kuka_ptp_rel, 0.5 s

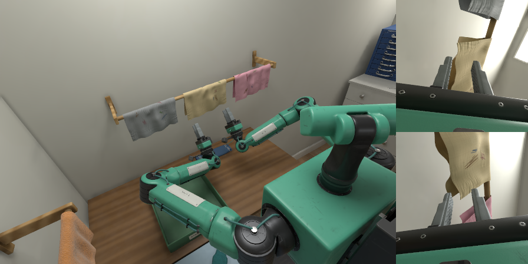R joints 91 24 -116 99 -52 -99 27, 692 -78 1150, 67 0 75, -75 0 67, 32. L joints 88 30 -114 101 -57 -97 29, 687 118 1135, 67 0 74, -74 0 67, 33. Torso joints 598. Base. Camera -105 431 1730, 74 -30 -60, -46 -88 -13

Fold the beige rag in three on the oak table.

R: PTP_REL {A1 0.62, A2 0.49, A3 0.84, A4 -0.36, A5 0.54, A6 1.47, A7 0.91}
L: PTP_REL {A1 0.56, A2 -0.10, A3 0.72, A4 -0.76, A5 0.68, A6 1.22, A7 0.24}
